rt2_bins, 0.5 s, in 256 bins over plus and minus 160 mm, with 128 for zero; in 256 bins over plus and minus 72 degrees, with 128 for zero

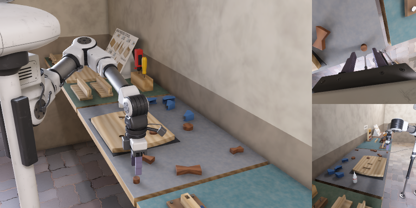R 466 -245 913, 0 0 -100, -64 -77 0, 48. Base. Camera -303 -833 1535, 77 51 -38, 56 -83 2

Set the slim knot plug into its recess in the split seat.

0 129 128 101 128 128 128 182 128 128 128
